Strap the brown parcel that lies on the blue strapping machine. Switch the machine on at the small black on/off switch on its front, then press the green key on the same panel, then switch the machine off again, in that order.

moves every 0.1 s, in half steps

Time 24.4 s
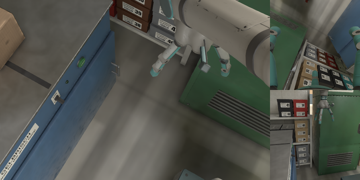C570 R544704351500600500412500548185t500394679i591553679m409553679e566579262

hold
Rt500509504i496498502m504498502
Rt500545512i479490509m520488509
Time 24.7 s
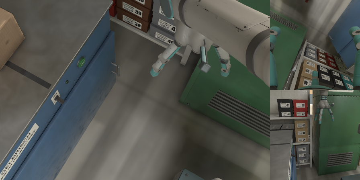C570 R544704351500600500412500548185t500396680i591552679m409552679e566579262

Rt500585508i454477512m544474513
Rt500613487i440471509m557466509
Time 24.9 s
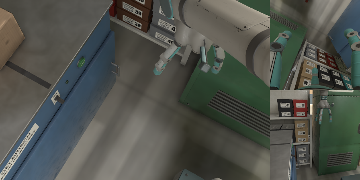C570 R544704351500600500412500548161t500419688i582548684m418547684e566579262

Rt500597470i446473503m552469503
Rt500557473
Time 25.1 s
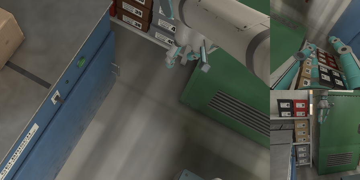C570 R544704351500600500412500548046t500509677i536526691m461522692e566579262

Rt500521486i492496500m509495499
Rt500506496i499499499m501499499
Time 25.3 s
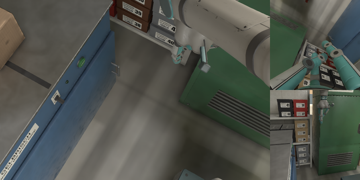C570 R544704351500600500412500548040t500530663i523519690m474514690e566579262

Rt500493505i491493489m509495489
Rt500481512i494492468m507496469
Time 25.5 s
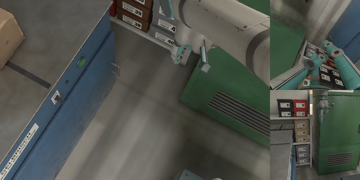C570 R544704351500600500412500548043t500531663i525520690m473515690e566579262

Rt500473515i502496448m501500448
Ri507500456m495504456
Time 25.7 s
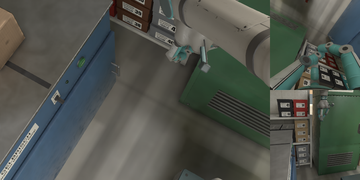C570 R544704351500600500412500548017t500517671i517510663m483508662e566579262

Rt500488505i507504473m493506474
Rt500493502i505503490m495504493
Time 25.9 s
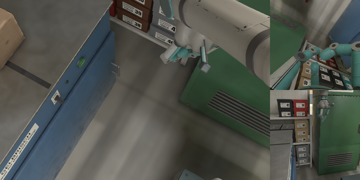C570 R544704351500600500412500548016t500504678i521512637m479512637e566579262

Ri504502495m496502496
Rt500496502m498501496
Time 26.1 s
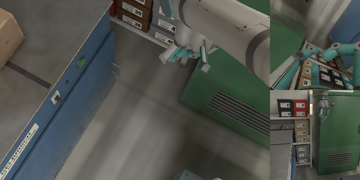C570 R544704351500600500412500548018t500502678i524514634m476514636e566579262

R491504495502500504500
R479514488505500510500
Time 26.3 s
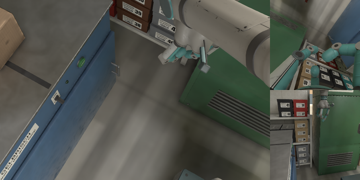C570 R543704351499600501412499548018t500500679i525514632m475514633e567579261

R466522481510500515500
R454530476512500521500
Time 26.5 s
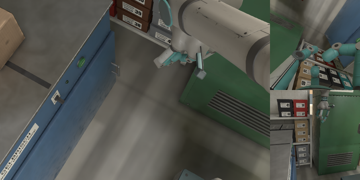C570 R540706350495600503412494548018t500500679i525514632m475514632e567578259

R441536472512500525500
R432544466512500525500
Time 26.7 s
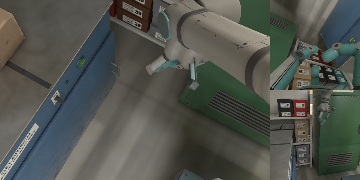C570 R532711346485598509414482547019t500500679i525514632m475514632e566577258

R426546463514500525500
R424550461512500525500
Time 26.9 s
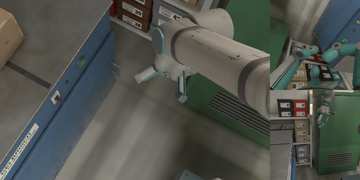C570 R526714343478597512415475547019t500500679i525514632m475514632e565578256

R422548463512500525500
R422550461512500525500
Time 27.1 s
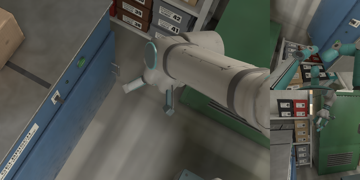C570 R515721338468593518419463545019t500500679i525514632m475514632e563579256

R428546465512500525500
R437540470512500521500
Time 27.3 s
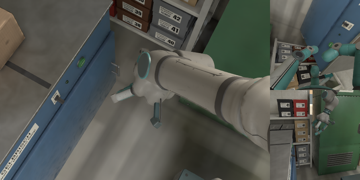C570 R507726335460589523422454543019t500500679i525514632m475514632e561581257

R441536472510500519500
R443536471510500519500
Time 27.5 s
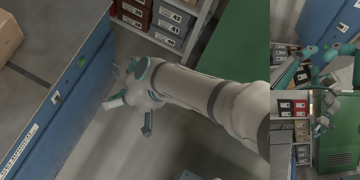C570 R500731332454585527426447541019t500500679i525514632m475514632e559585257

R443534473510498521500
R443534475508498521500
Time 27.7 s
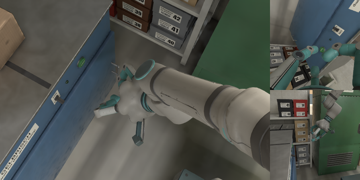C570 R494735328449581530429441539019t500500679i525514632m475514632e560590257

R448532479508498519500
R452530479510498519500e513560489
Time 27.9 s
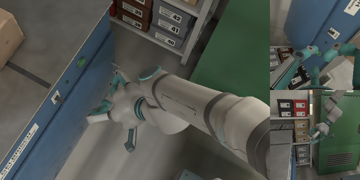C570 R489738327445577531433437538019t500500679i525514632m475514632e560596256

R454528476510500521500e515562489
R458528480510500525500e517566488
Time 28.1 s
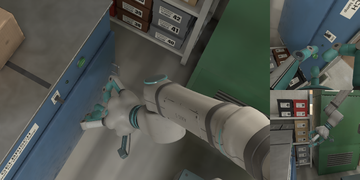C570 R482742323439571535438430535019t500500679i525514632m475514632e562603254

R464524483512498525500e515564490
R471518487512498521500e508550499
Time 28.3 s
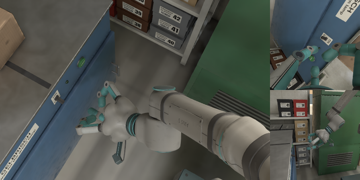C570 R478745322433564538444423532019t500500679i525514632m475514632e563610253

R479510492510500517500e503532506
R492504497
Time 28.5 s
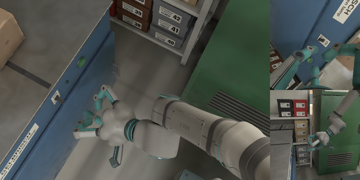C570 R476746321430560539448420529019t500500679i525514632m475514632e563613254

hold
hold
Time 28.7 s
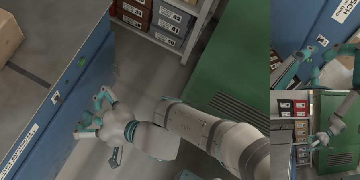C570 R475746321429558540450418528019t500500679i525514632m475514632e563614254

hold
R491510507
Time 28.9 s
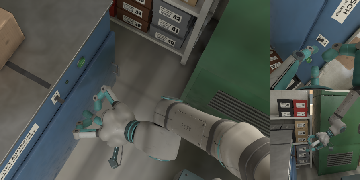C570 R475746321429557540450418528019t500500679i525514632m475514632e563614254

R479524514e479518528
R471534517e471528535
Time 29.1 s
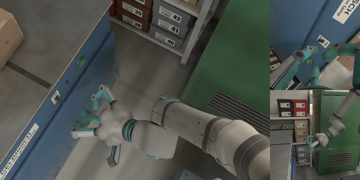C570 R473748322429557540450418528019t500500679i525514632m475514632e561616257

R466540521500498500500
R457546528
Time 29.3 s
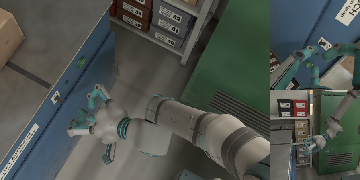C570 R469753325428557540450418528019t500500679i525514632m475514632e558620260

R451552531
R453540529
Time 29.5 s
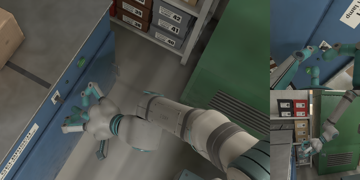C570 R463759328428557539450418528019t500500679i525514632m475514632e554627264

R458522524
R464504520500500502500
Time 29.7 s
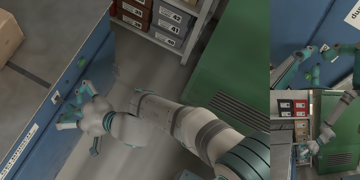C570 R459761331428557539450418528019t500500679i525514632m475514632e551631266

R475498514
R487490509
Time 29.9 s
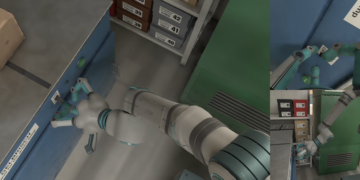C570 R456761333428557539450418528019t500500679i525514632m475514632e550632267

R492482505
R496478500
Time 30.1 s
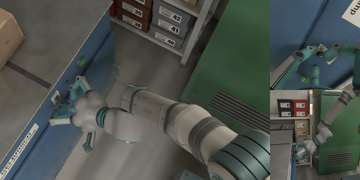C570 R455760333428557539450418528019t500500679i525514632m475514632e550631266

R498474500
R498472502
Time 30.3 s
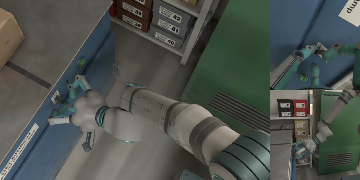C570 R455758333428557539450418528020t500497681i525514632m475514632e550629266

R498472502t500505497
R496474502t500507496
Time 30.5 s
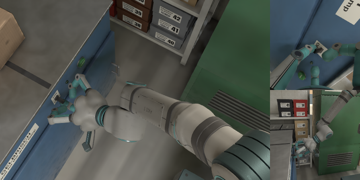C570 R455755333428557539450418528023t500494682i525514632m475514632e550627265

R494478503t500509495
R496486502t500509495
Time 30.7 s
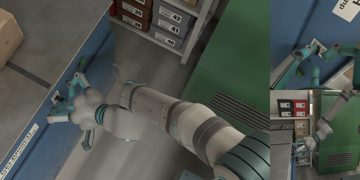C570 R455753333428557539450418528021t500496681i525514632m475514632e550626265

Rt500509495
R498494502
Rt500510494
R500494502t500511494
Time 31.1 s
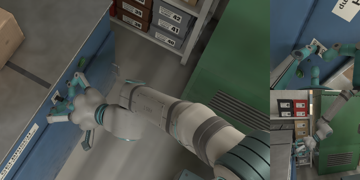C570 R455753333428557539450418528021t500496681i525514632m475514632e550626265

R510500499
R524504500t500512493
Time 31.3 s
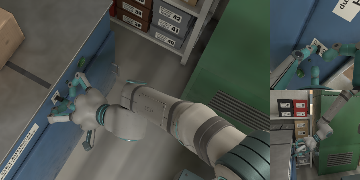C570 R455753333428557539450418528020t500497680i525514632m475514632e551626265

R537506504t500512493
R544506516
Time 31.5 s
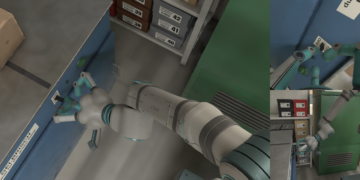C570 R459754334428557539450418528021t500504676i525514632m475514632e552625265

R546504538t500504497
R548504558t500495503
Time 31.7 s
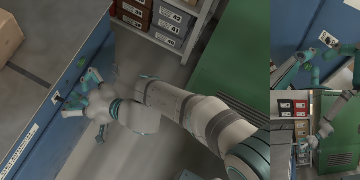C570 R465754339428557539450418528024t500509673i525514632m475514632e554625267

R549500572t500492505
R550498576t500492505
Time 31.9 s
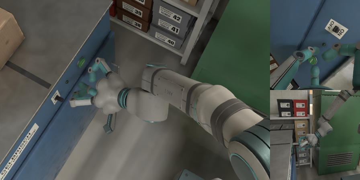C570 R471754348427557539450418528020t500503677i525514632m475514632e556626271

R543496568
R531498555
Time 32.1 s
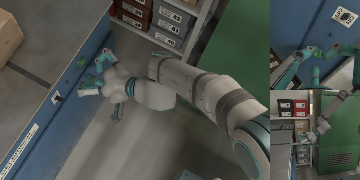C570 R474753353427557539450418528019t500501679i525514632m475514632e558627275

R516498543
R503498534
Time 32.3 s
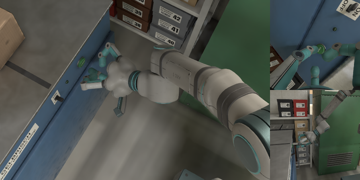C570 R477753359427557539450418528019t500500679i525514632m475514632e559628277

R492498525
R487500513
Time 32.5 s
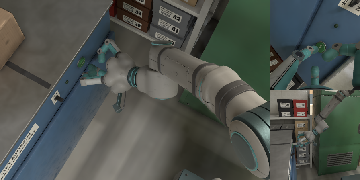C570 R476753362428557539450418528019t500500679i525514632m475514632e558629279

R491500507
R496500502
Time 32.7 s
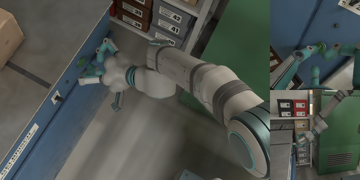C570 R475754362428557539450418528019t500500679i525514632m475514632e557629279

hold
hold
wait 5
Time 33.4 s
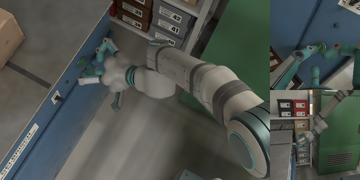C570 R475753362428557539450418528019t500500679i525514632m475514632e557629279

hold
hold
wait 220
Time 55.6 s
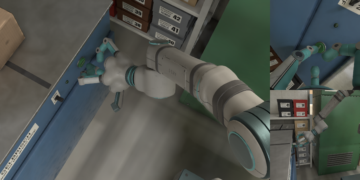C570 R475753362428557539450418528019t500500679i525514632m475514632e557629279

hold
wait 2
R494498503
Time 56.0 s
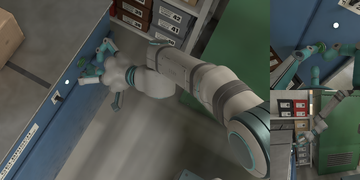C570 R475753362428557539450418528019t500500679i525514632m475514632e557629279

R487498507502498498500
R483498510
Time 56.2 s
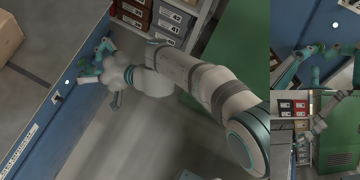C570 R473753363428557539450418527019t500500679i525514632m475514632e556629279

R485500508
R486500505
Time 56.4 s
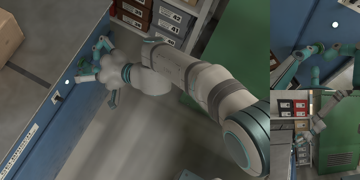C570 R472753364428557539449418527019t500500679i525514632m475514632e555630280

R486498505
hold
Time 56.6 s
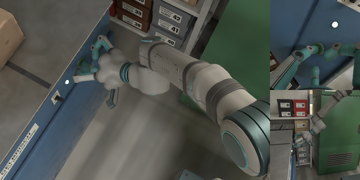C570 R471753364428558539449418527019t500500679i525514632m475514632e555630280

hold
R492498505
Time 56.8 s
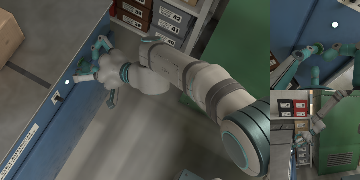C570 R471753364428558539449418527019t500500679i525514632m475514632e555630280

R494498503
R508496495
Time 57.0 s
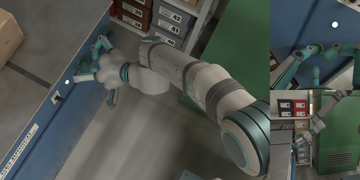C570 R471753364428558539449418527019t500500679i525514632m475514632e555630280

R519492484
R519488470
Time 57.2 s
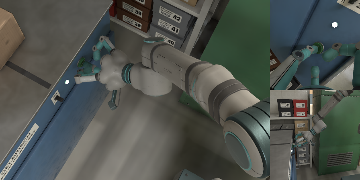C570 R473752363428557539449418527019t500499679i525514632m475514632e556629279

R510486457
R487482445
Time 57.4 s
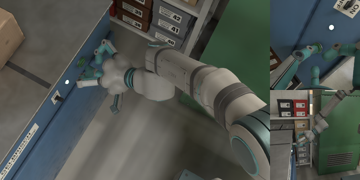C570 R474751358428557539449418527019t500500679i525514632m475514632e557626276

R465478433
R452476422
